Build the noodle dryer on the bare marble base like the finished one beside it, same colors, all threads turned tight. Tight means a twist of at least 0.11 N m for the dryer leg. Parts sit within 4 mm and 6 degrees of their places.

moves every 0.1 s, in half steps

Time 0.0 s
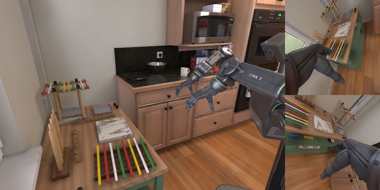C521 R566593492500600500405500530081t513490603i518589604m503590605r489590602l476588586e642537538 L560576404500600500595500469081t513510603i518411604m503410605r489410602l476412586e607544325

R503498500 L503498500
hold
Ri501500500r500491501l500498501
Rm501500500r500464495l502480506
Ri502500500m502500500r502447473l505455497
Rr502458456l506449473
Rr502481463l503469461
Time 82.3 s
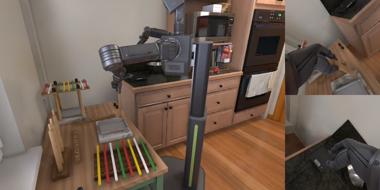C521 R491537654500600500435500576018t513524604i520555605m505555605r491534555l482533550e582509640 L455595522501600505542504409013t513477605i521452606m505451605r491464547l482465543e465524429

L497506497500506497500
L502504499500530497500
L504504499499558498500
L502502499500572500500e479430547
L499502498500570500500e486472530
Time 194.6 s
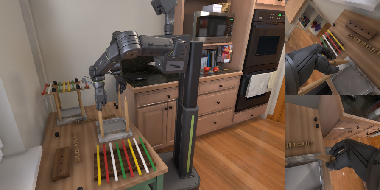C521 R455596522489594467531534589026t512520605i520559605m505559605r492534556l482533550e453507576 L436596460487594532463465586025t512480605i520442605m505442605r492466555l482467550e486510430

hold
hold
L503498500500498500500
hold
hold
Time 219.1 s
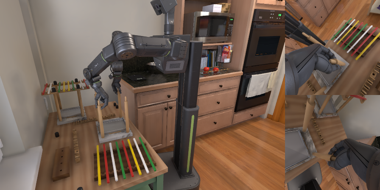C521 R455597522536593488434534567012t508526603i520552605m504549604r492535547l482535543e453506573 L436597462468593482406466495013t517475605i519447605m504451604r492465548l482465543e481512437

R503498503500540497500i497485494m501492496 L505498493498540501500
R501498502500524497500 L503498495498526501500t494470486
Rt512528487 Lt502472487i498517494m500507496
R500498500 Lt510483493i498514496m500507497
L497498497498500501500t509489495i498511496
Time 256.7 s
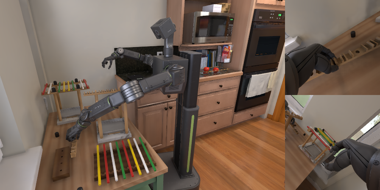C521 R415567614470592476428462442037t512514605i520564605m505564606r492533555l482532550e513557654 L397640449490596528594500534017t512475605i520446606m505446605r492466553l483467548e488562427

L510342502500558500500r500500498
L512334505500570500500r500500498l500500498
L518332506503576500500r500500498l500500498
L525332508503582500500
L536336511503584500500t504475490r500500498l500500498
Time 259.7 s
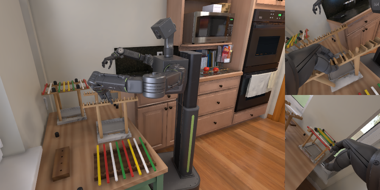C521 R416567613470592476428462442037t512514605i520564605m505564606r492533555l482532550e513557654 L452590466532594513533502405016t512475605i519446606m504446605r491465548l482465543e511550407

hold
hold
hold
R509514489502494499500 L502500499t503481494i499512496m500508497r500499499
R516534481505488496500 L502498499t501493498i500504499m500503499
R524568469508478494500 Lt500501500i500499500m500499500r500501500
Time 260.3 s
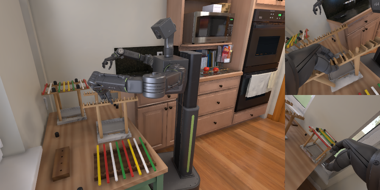C521 R417570612472593476429463440037t512514605i520564605m505564606r492533555l482532550e514558654 L452591466532594513533502405017t512476605i520446606m505446605r491464547l482465543e511550407

R527598464512468490500 Lt500501500i499499500r500501500
R532626460517458486500 Lt500501500i499498500m500498500
R532638457520450483500 L503496500t500502500i500498500m500498500
R533642456521446485500 L502482499t500506500i500495500m500494500r500500501l500500501
R533642456522444486500 L505462496501498502500t500509499i501492499m500491500r500501503l500501503e504484499
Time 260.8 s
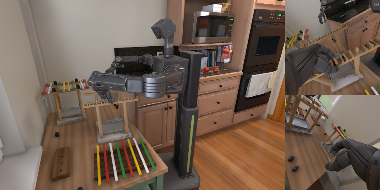C521 R423596604488598481449478417037t512514605i520564605m505564606r492533555l482532550e509556653 L452590466532594513533502405025t512480605i519442606m505442605r491465548l482465543e511550407

R535644457525444489500 L515436477505486506500t500506499m500494500e538478483
R535644457526446491500 L527418454507472515500i501496500r500501505l501502503
R532638460523452493500e426508468 L545416420509454523500r500500504l501501503e560492472
R530626464520460496500e433520468 L560426394510442531500m501500500l501501502e664514453
R522602473514474498500 L569440381508432535500r500500502
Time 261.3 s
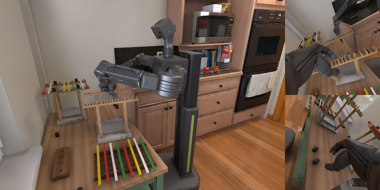C521 R430627596500600497484497401037t512514605i520564605m505564606r492533555l482532550e494556647 L457574454516596523553511416037t512485604i520436606m505436605r492466554l482468548e530548400

R514574483508484501500 L572450381507428539500r500500502l500500501
R509542492 L571456385501426538500
L568460385497428537500l500500501
L566470386495432531500
L563482392494442526500
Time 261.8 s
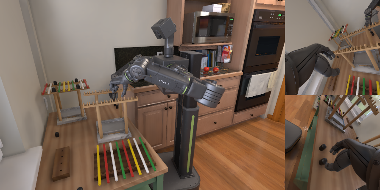C521 R432638593500600500491500400037t512514605i520564605m505564606r492533555l482532550e490558644 L471565429475594521583532454037t512485604i520436606m506436605r492466555l482468550e569558401

L550504416494458518500e587540534
L530520446495474512500
L515522474
hold
hold
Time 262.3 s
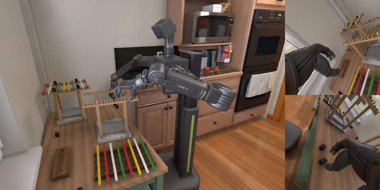C521 R432638593500600500491500400037t512514605i520564605m505564606r492533555l482532550e489558644 L477567416463592512587539471037t512485604i520436606m506436605r492466556l482468550e581564406

hold
hold
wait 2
R500500503 L501500502
hold
hold
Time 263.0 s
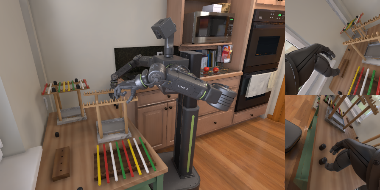C521 R432638594500600500491500400037t512514605i520564605m505564606r492533555l482532550e489558644 L477567416463592512587539471037t512485604i520436606m506436605r492466556l482468550e581564406

hold
R503514500
R502530499
R502544499
R500550500
R501548502
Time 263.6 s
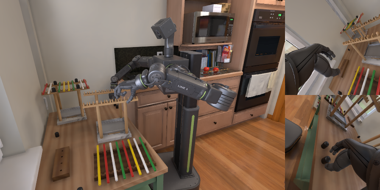C521 R432644594500600500491500400037t512514605i520564605m505564606r492533555l482532550e487560643 L477567416463592512587539471037t512485604i520436606m506436605r492466556l482468550e581564406

R500540500
R503524500
hold
R503502500
hold
hold
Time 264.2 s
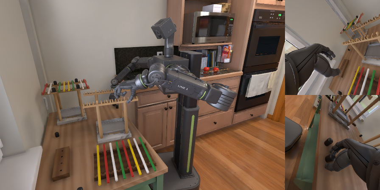C521 R432650594500600500491500400037t512514605i520564605m505564606r492533555l482532550e486563642 L477567416463592512587539471037t512485604i520436606m506436605r492466556l482468550e581564406

R500500500t500505500i500495500m500494500
hold
Rt500505500i500494500m500494500
R503500500t500505500i500494500m500494500
Rt500505500i500494500m500494500
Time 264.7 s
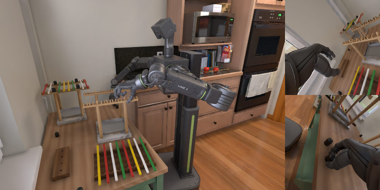C521 R431650593500600500491500400022t512521605i520556606m505556606r492533555l482532550e485563641 L477567416463592512587539471037t512485604i520436606m506436605r492466556l482468550e581564406

Rt500505500i500494500m500494500
Rt500502500i500494500m500493499
Rt500503499i500498499m500498499
Rt501508498i499498499m500497498r500500499
R501496502t502514496i499497498m500496497r500500497l500500498
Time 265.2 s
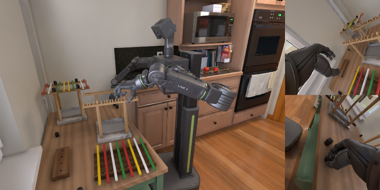C521 R432650593500600500491500400018t512522605i520553605m506553606r492533555l482532550e485563641 L477567416463592512587539471037t512485604i520436606m506436605r492466556l482468550e581564406

R500478500t501514496i499495498m499494497l501500498
R500456494i499494498l501500498
R498424479m500493498r500500498l501500498
R495402457r500500498
R490388430500502500500r500500498l500500498
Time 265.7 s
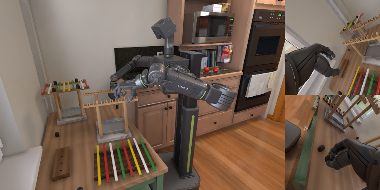C521 R431637589499600501491500400017t513524604i520553605m506553606r492533551l483532546e488559643 L477567416463592512587539471037t512485604i520436606m506436605r492466556l482468550e581564406

R486384407e477458485 Le500502500
R483388391i499493498r500500498l500500498e460454471
R483394381499502498500e448454460
R485400377e442456450
R483402375r500501499l500501499e441452443
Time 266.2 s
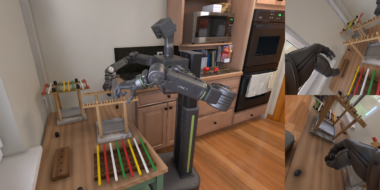C521 R427613564500600501489501401017t513524604i520553605m506553606r492533549l482532544e480550637 L477567416463592512587539471037t512485604i520436606m506436605r492466556l482468550e581564406

R482404374498502501500e440446433
R482406374498504501500
R484406372
R484406372m499493497r499501499l500501499 L501498502
R482408371498502501500e452446399
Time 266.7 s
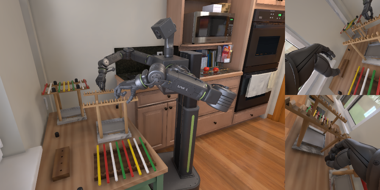C521 R422593536500600501488501401016t513524604i520553605m505552606r492535548l482534543e467538621 L477567416463592512587539471037t512485604i520436606m506436605r492466556l482468550e581564406

R482410371e458448394
R482420374e464452389
R486432381498502501500r500501499l500501500
R487462404
R492488431
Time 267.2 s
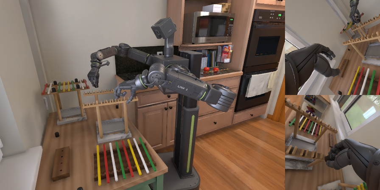C521 R419578510500600501486501401016t513524604i520553605m505552606r491536547l482535543e459529598 L477567416463592512587539471037t512485604i520436606m506436605r492466556l482468550e581564406

R494502465
R498504488
hold
hold
hold
hold
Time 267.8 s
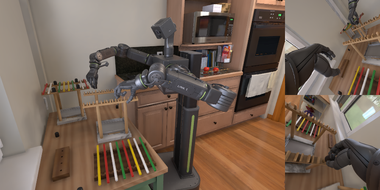C521 R418579507499600500486500401016t513524604i520553605m505552606r491536547l482535543e458529593 L477567416463592512587539471037t512485604i520436606m506436605r492466556l482468550e581564406

hold
hold
R502498506
hold
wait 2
R503508503498500501500
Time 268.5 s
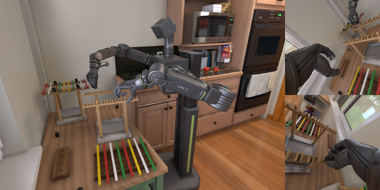C521 R418579507499600500486500401016t513524604i520553605m505552606r491536547l482535543e458529594 L477567416463592512587539471037t512485604i520436606m506436605r492466556l482468550e581564406

R503518503497500503500
R503528503
R503530503
R503530503
R503526503e497508497
